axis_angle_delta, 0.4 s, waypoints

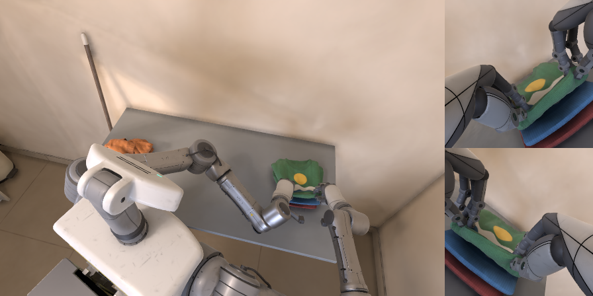R 662 -317 81, 27 32 -91, 72 56 41, 0, tips 18 47 133, 21 64 137, 7 61 136, -11 54 131. L 606 -205 81, 42 3 -91, -88 -25 -41, 0, tips 19 -51 132, 27 -61 137, 5 -59 135, -11 -52 132. Base. Camera -24 -280 1104, 52 34 -79, 56 -83 1

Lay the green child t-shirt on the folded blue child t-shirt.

right position: -0.3 -0.1 -0.7; thumb: 0.4 3.0 -1.6; index: 0.0 -2.5 -1.0; middle: -0.1 -1.2 -0.6; ring: 0.0 0.0 0.0
left position: -0.3 -0.1 -0.6; rotation: 0.01 0.99 -0.17 0.1; gripper: 0.1; thumb: 0.3 -2.6 -1.5; index: -0.7 2.5 -1.2; middle: 0.0 1.0 -0.5; ring: 0.0 0.0 0.0
base: 0.0 0.0 0.0
